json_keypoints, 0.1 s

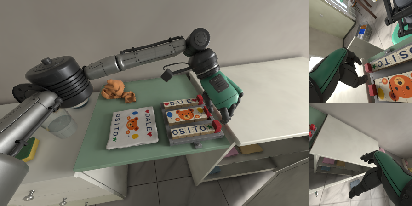R 353 -408 312, 0 0 -100, 100 0 0, 96, tips 15 -12 123, 21 106 124, 4 106 125, -13 107 122, -28 104 102. L 479 -92 84, 17 -25 -95, 81 59 -1, 21, tips 15 -22 124, 15 -72 126, 6 -43 71, -10 -40 62, -22 -40 55. Base. Head 15 28. Camera 212 23 375, 68 22 -70, 24 -97 -7
{"right": {"points": [352.8, -408.2, 432.0, 294.8, -408.3, 312.0, 410.8, -408.2, 311.9], "thumb": [14.9, -12.0, 123.1], "index": [21.1, 105.6, 124.2], "middle": [3.9, 106.3, 125.3], "ring": [-12.5, 106.7, 121.6], "little": [-28.2, 104.4, 102.2]}, "left": {"points": [459.3, -62.3, 198.9, 495.7, -80.2, 84.1, 463.0, -104.2, 84.6], "thumb": [15.3, -22.2, 124.2], "index": [14.8, -72.3, 125.6], "middle": [6.2, -43.3, 71.4], "ring": [-10.4, -40.2, 61.9], "little": [-21.7, -39.7, 55.5]}, "base": [0.0, 0.0, 0.000], "head": [0.255, 0.492]}

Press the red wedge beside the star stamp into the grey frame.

{"right": {"points": [353.2, -408.2, 431.9, 295.1, -408.1, 311.9, 411.1, -408.1, 311.8]}, "left": {"points": [478.2, -78.3, 203.9, 498.6, -70.6, 84.2, 471.5, -100.0, 84.4], "thumb": [15.6, -21.6, 124.2], "index": [14.8, -71.2, 125.6], "middle": [6.2, -43.2, 72.7], "ring": [-10.4, -40.3, 63.5], "little": [-21.7, -39.7, 57.5]}, "base": [0.0, -0.1, 0.000]}
